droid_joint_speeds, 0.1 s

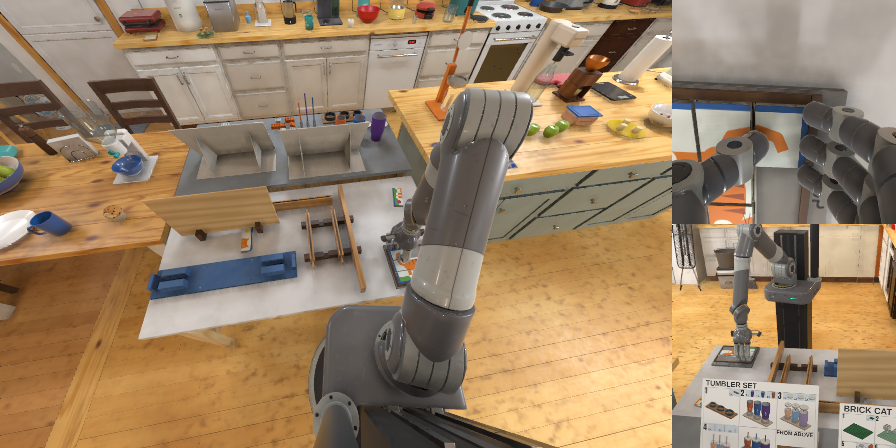R joints 11 41 -2 126 4 15 -35, 462 -92 44, 0 0 -100, 98 19 0, 26, tips 0 -25 176, 30 24 178, 0 24 178, -30 24 178. Torso joints 782. Base. Camera 12 159 899, 56 2 -83, 3 -100 0

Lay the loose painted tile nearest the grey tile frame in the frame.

[-0.02, -0.10, -0.01, 0.04, -0.02, 0.07, -0.01, 0.81, 0.000, 0.000, 0.000, 0.000, 0.000, 0.000, 0.000, 0.000, 0.000, 0.000, 0.000, 0.000, 0.000, 0.000, 0.000, 0.00]
